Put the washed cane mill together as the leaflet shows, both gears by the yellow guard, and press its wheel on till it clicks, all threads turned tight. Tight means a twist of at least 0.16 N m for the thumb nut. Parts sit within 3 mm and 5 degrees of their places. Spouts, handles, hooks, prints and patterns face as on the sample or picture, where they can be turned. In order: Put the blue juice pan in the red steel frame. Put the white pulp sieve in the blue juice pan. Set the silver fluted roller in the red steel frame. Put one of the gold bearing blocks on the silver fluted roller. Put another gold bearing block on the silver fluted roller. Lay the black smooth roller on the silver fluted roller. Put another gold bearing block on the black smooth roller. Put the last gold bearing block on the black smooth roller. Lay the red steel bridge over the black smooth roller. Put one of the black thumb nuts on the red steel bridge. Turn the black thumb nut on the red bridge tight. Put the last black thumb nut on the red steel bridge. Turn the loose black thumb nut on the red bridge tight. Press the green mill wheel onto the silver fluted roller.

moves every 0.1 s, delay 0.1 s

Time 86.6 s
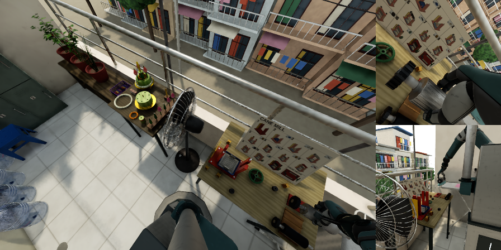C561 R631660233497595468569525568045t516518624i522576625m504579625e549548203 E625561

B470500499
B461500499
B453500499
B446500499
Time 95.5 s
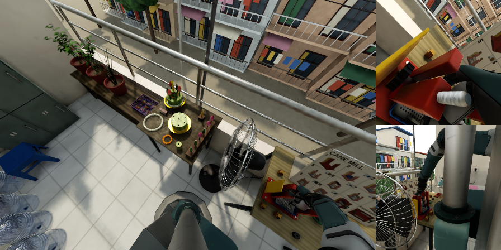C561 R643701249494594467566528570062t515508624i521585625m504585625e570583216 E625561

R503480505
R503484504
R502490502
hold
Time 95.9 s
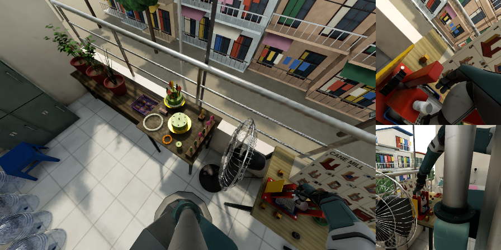C561 R644693251494594468566528570062t515508624i521585625m504585625e569580216 E625561

R500499500500499500500
hold
hold
R498496498501503500500t500505500i500495500m500495500
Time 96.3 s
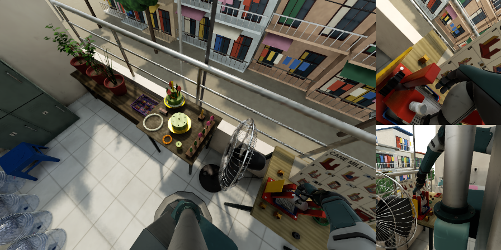C561 R644693251494594467565528571062t515508624i521585625m504585625e569580216 E625561

R495492496503507499500
R490487493507512497500i500495500m500495500
R485484491510517496500t500504500i500495500m500495500
R481486489513522496500t500504500i500495500m500496500
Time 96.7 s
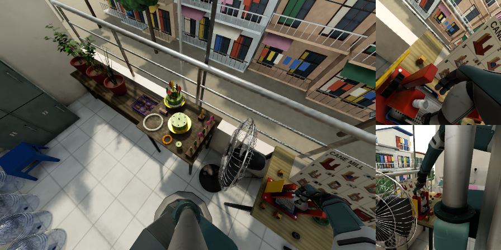C561 R641689250493597475575521563052t516513624i521580625m504580625e565571213 E625561

R479490487516525496500t499504500i500497500m500497500
R478494486517525496500t500504500i500497500
R478498485518524496500t500512498i500491499m500495499
R478501485519524497500t500501500i500501500m499500500
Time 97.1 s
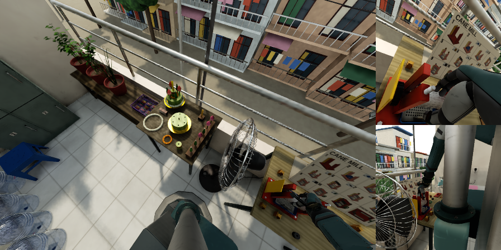C561 R632685245495600502594504535042t515518624i521575625m504576625e560560209 E625561

R477502485520523497500i500503500m500501500
R477505486521522497500
R477507486522522497500
R477511486523521497500
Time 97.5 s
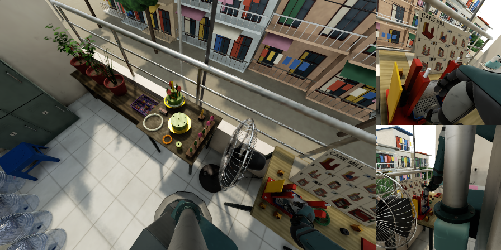C561 R623686240506594533600493500042t515519624i521576625m504576625e560559207 E625561

R476514486523520497500t500499500
R476518487524519497500
R476521487525518497500
R476524487526517497500
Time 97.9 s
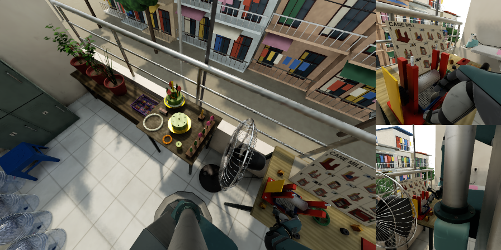C561 R613692235524577560595495468043t515518624i521576625m504576625e567570208 E625561

R477526487526515498500
R480527489523512498500
R484527492519509498500
R490522495511505499500
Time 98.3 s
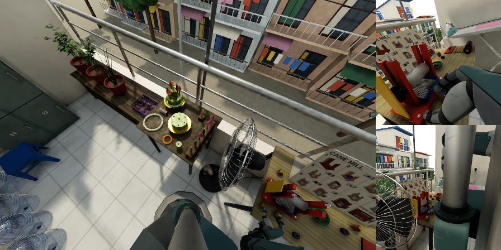C561 R604702231540551576586508449043t515518624i521576625m504576625e576593211 E625561

R496515498504502499500
R499508499
R501502499500500500500
hold
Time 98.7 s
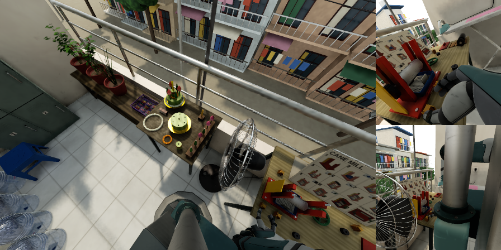C561 R602708230543545578584510447043t515518624i521576625m504576625e577599211 E625561

R500500500
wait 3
R501500500
hold
hold
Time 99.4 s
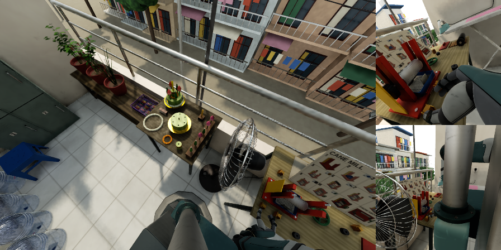C561 R603708230543545578584510447043t515518624i521576625m504576625e577599211 E625561

hold
R502501503500499500500t500505500i500495500m500495500
R504502508
R507503513500498500500t500501500i500499500m500499500
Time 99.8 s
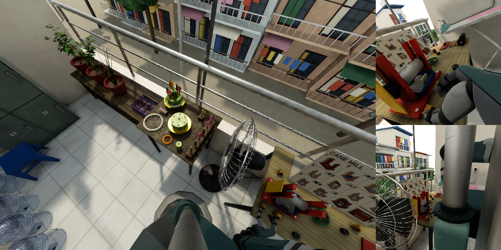C561 R604708231542545578585511448036t515521624i521572625m504572625e577599212 E625561

R509504516500497500500t501510498i500495499m500497499
R508508514500497500500t500500499i500499500m500499500
R505512510t500507498i500495499m500497499
R503514505500499500500t499497501i500501501m500500501
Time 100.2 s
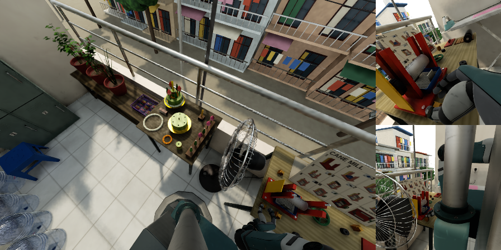C561 R607712237539545580587511451029t516526623i521569625m504570625e576601215 E625561

R501514501
R500512500
R500510500
hold
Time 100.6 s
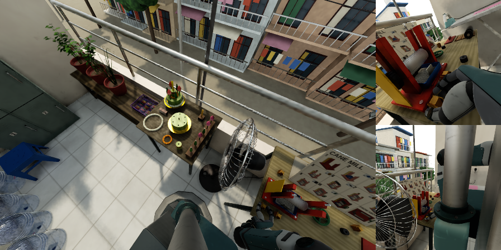C561 R607717238539545580587510452033t515523624i521571626m504571626e576607215 E625561

hold
hold
Rt500505500i500493500m500494500
hold
Rt500505500i500493499m500494499
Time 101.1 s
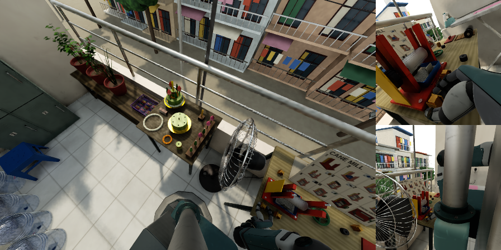C561 R607718238539545580587511452027t515525624i521567626m504568626e576607215 E625561

Rt500504500i500499499m500494499
Rt500501499i500497499m500499499
hold
hold
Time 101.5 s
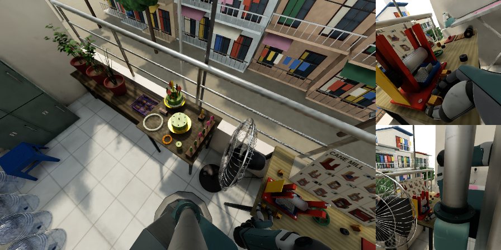C561 R607718238539545580587511452023t515527624i521564625m504564625e576607215 E625561

hold
hold
R500500500498499502500
R500499500496499504500
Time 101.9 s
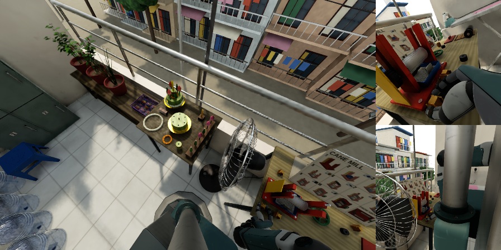C561 R607718238539546580587511452023t515526624i521564625m504565625e576606215 E625561

R501499500493498506500
R501499501491497507500
R501499501492497506500
R501499501494497505500
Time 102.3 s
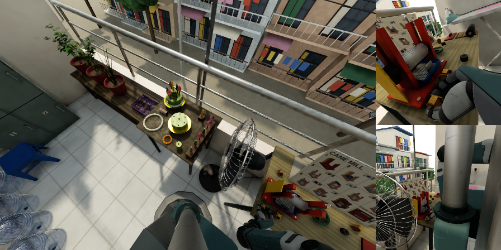C561 R607718238532557576588513453023t515526624i521563625m504564625e575598215 E625561

R500500500
hold
hold
R500500500500500500500
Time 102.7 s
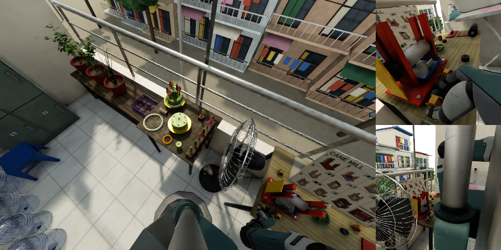C561 R607718238528561574588514454023t515526624i521563625m504564625e575596215 E625561

Rt501504500m500499500
Rt501508499i500496499m500498500
Rt502512497i499494498m500496499
Rt501511498
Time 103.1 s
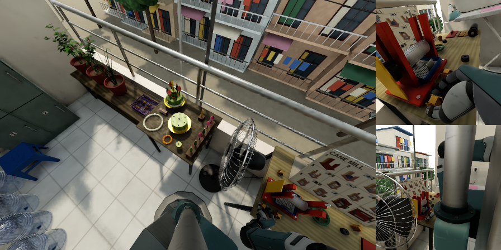C561 R607718238529561574588514454021t515528624i521563625m504564625e575596215 E625561

Ri499493499
hold
hold
R500496500
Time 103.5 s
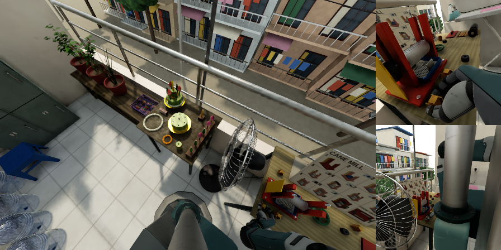C561 R607718238529561574588514454020t515528624i521563626m504564625e575596215 E625561

R500490500
R501482501
R502476501
R502472502
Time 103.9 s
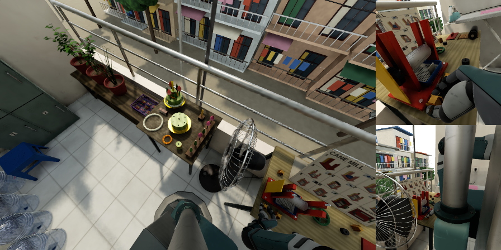C561 R608711238528561574588514454020t515528624i521563626m504564625e574589214 E625561

R504468504
R507461506500499500500
R508455506
R508452507
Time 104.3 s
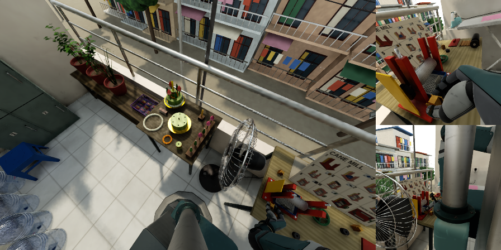C561 R610694240528561574588514455020t515528624i521563626m504564625e567572212 E625561

R509451507500499500500
R509451507
R510451508500499500500
R513453511500499500500
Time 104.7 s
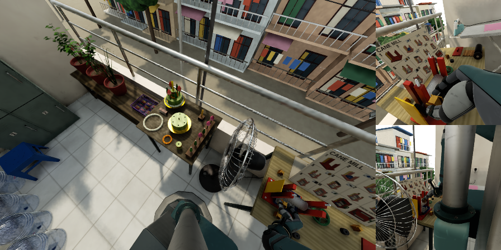C561 R615673243527562574589514456020t515528624i521563626m504564625e555553207 E625561

R518459514500498500500
R527474521500498500500
R534490527500498500500
R529505523500498500500
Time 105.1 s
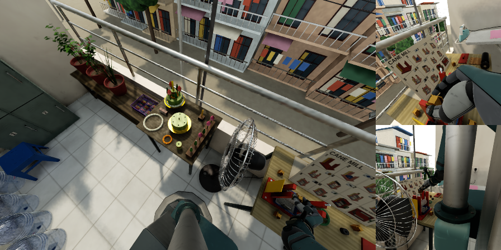C561 R626661252525562575590514458020t515528624i521563626m504564625e550549207 E625561

R518513514
R507514506500499500500
R502511501
R500506499
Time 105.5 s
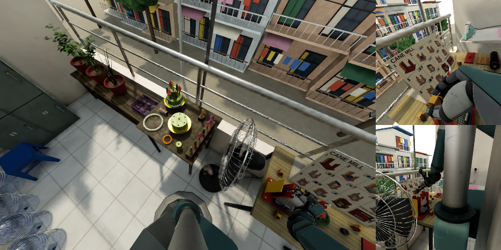C561 R630667256524562575590514459020t515528624i521563626m504564625e554554210 E625561

R500502499
hold
hold
hold
R499502499502501498500
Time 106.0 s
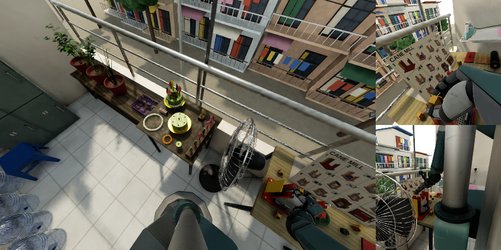C561 R630667256524562575590514459020t515528624i521563626m504564625e555555210 E625561

R499504499504502497500
R500506499506503496500
R500508498507503495500
R499508498505502496500
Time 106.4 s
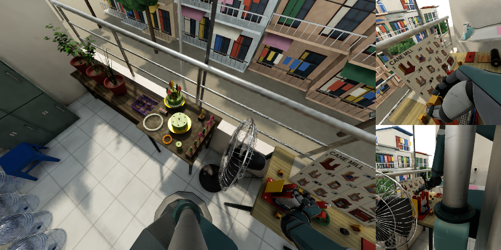C561 R630670256530554578590512457020t515528624i521563626m504564625e558559211 E625561

R499507499503501498500
R499507500
R500506500
R500505500
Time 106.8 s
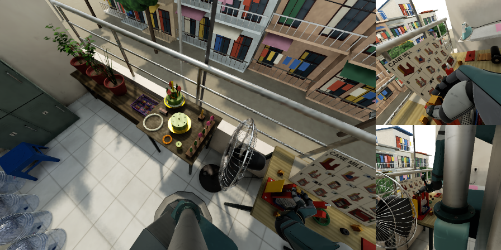C561 R630673256532552580589512457020t515528624i521563626m504564625e560562212 E625561

R500503500
R500501500
hold
hold
R500504500
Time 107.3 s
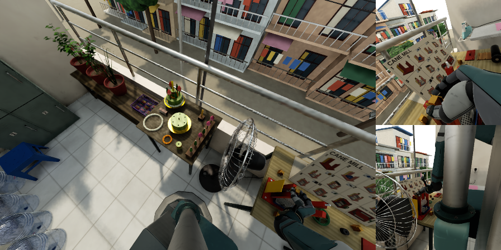C561 R630674256531552580589512457020t515528624i521563626m504564625e561563212 E625561

R499508500500500499500
R499512500
R500515500501500499500
R500517500
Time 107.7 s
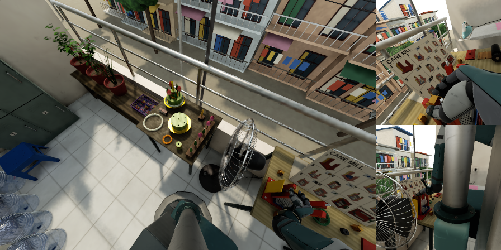C561 R630678256532551580590511457020t515528624i521563626m504564625e563567214 E625561

R499518500
R499518500
R500517500
R500516500
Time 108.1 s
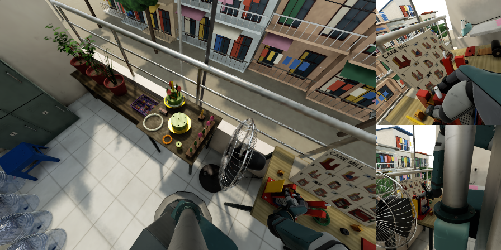C561 R630686256532551580590511457020t515528624i521563626m504564625e567574216 E625561

R499515500
R499512500
R499508500
R499504500
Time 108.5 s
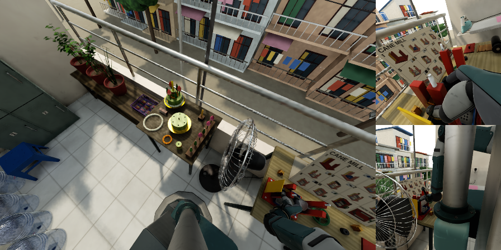C561 R630692256532550580590511457020t514528624i521563626m504564625e569579217 E625561

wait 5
R499499500
hold
hold
Rt501504499i500496499m500498499
Rt500499500i500499500m500499500
Rt500498500i500502500m500502500
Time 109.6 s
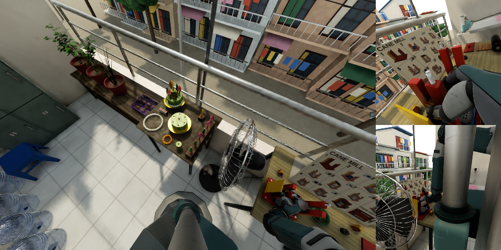C561 R630692256532551580590511457021t514528624i521564626m504564625e569580217 E625561

Rt500496500i500504500m500504500
hold
Rt500499500
Ri500503499
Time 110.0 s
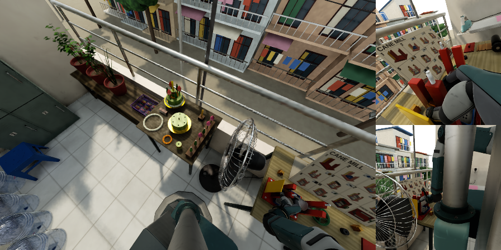C561 R630692256532550580590511457029t514524624i521567626m504568625e569579217 E625561

Rt501501500i500501499
R499499500
R498498501
R497499501500499500500
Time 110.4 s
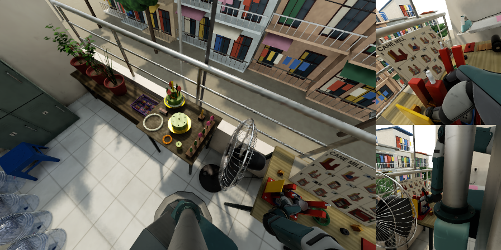C561 R630692256532550580590511457028t515525624i521569625m504568625e569579217 E625561

R497499501
R498500501
hold
R500500500
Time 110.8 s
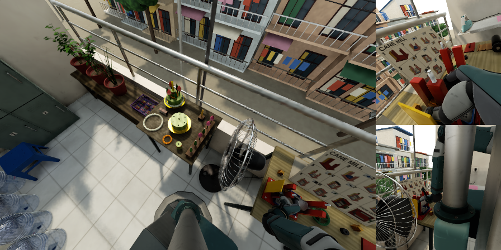C561 R629692257531551580590511458029t515525624i521569625m504570626e568579217 E625561

R502498498500500500500m500497499
R500496494500501500500
R496493490500501500500
R491491486500502500500m501500500
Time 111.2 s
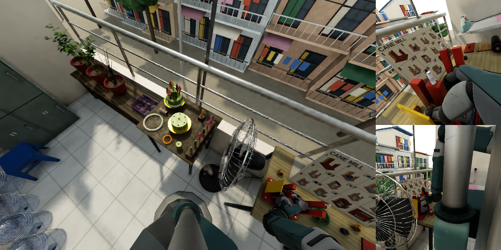C561 R629691255532551580590511457028t515525624i521569625m504568625e568577216 E625561

R486491480500502500500m500501500
R485492480500502500500
R489495485500502500500
R494497491
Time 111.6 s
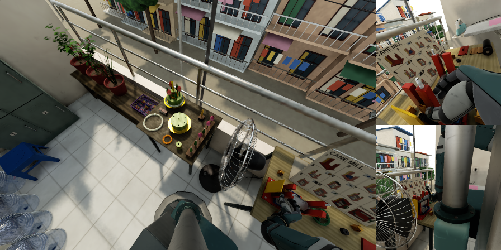C561 R624687247535551579588511454029t515525624i521569625m504568625e567573213 E625561

hold
hold
hold
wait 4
R500502496500501500500t500493500i500507500m500507500
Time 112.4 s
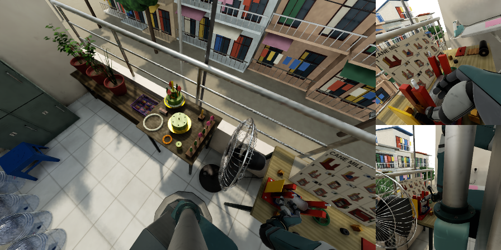C561 R623687246535551579588511454029t515525624i521569625m504568625e567572212 E625561

R500505491500501499500
R499510484500503498500t500494500
R498514478500504497500
R497518471500505496500
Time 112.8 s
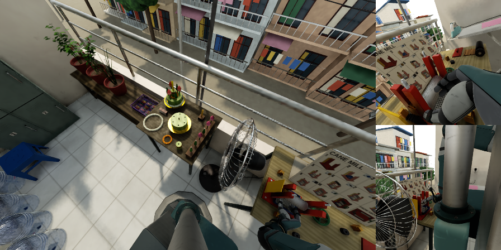C561 R623691239540550577586508450042t515518624i521576625m504575625e570577210 E625561

R495522465500506496500
R494523462500507496500
R494523463499507496500
R495523472499505497500
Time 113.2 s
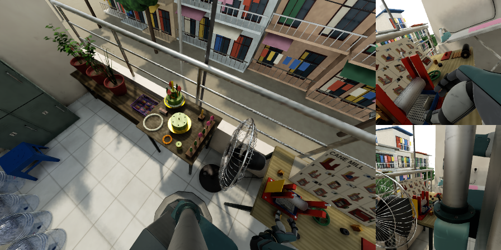C561 R620700224550548573582503442043t515518624i521576625m504575625e577589203 E625561

R497522482500503498500
R499517491500502498500
R499511496
R500505499
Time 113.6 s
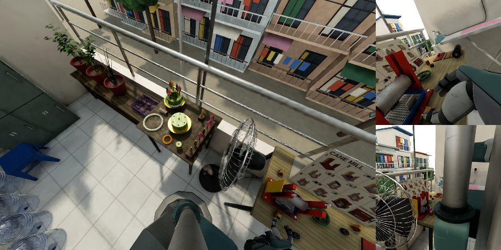C561 R620708219553546571580501440043t515518624i521576625m504575625e580599201 E625561

hold
R500500500
hold
R500500500t500505500i500495500m500496500
R502500503i500498500m500499500
R505501507500499500500i500496500m500496500
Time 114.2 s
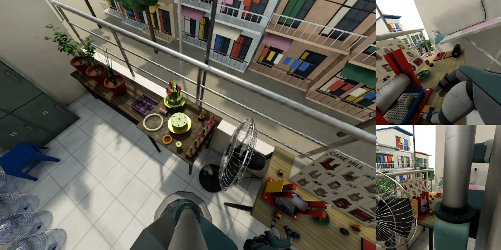C561 R620708219553546571580501440038t515520624i521573625m504573625e580599201 E625561

R509503512500498500500t500503500m500499500
R511504515500497500500t500501500m500498500
R509508513t500504500i500498500
R506511509500498500500t500499500i501500500
